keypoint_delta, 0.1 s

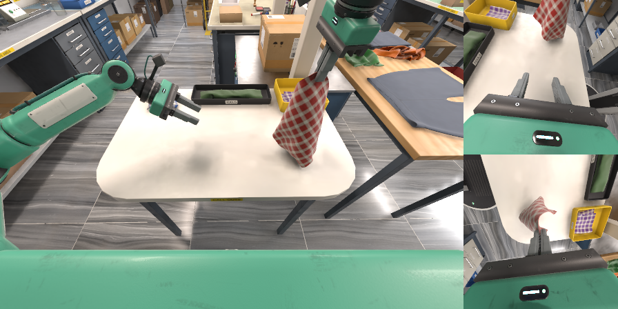R 206 198 389, -1 99 15, -13 -15 98, 2. L -113 342 424, 82 58 1, 1 1 -100, 50. Base. Head 0 52. Camera 488, 0 79 61, 100 0 0

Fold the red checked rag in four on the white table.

R468478515498498512501498504 L500500500
